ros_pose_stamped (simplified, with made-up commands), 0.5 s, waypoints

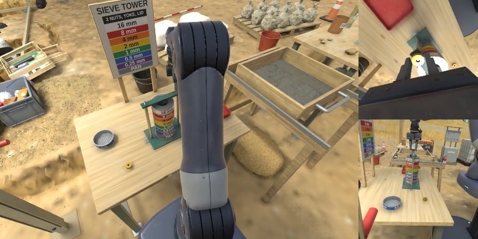R 532 -215 276, -1 0 -100, -92 40 1, 35. Base. Camera 7 111 779, 55 -35 -76, -54 -84 0
pose: {position: {x: 0.5322, y: -0.2147, z: 0.2762}, orientation: {x: 0.548, y: -0.836, z: -0.004, w: 0.003}}
gripper: {position: 0.0349}
base: {forward: 0.0000, left: 0.0000, turn_left: 0.000}

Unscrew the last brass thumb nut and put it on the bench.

pose: {position: {x: 0.5320, y: -0.2147, z: 0.2760}, orientation: {x: 0.343, y: -0.939, z: -0.001, w: 0.005}}
gripper: {position: 0.0000}
